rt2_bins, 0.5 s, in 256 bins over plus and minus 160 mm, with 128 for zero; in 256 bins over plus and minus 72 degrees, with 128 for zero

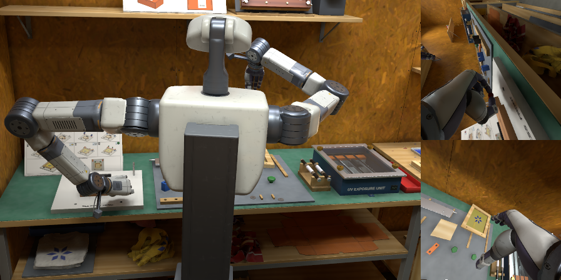R 614 -131 404, 0 1 -100, 100 0 0, 96, tips 15 -12 123, 21 106 124, 4 106 125, -13 107 122, -28 104 102. L 371 351 50, 80 23 -56, -27 96 0, 3, tips 18 -33 106, 18 -58 108, 6 -45 65, -10 -42 57, -22 -41 52. Base. Camera -1149 -33 869, 93 3 -36, 4 -100 4

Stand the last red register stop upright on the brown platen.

0 128 128 128 128 128 128 0 128 128 128 128 128 128 128 128 128 128 128 128 128 128 128 128 128 128 128 128 128 255 128 128 128 128 128 128 128 128 128 128 128 128 128 128 128 119 172 128
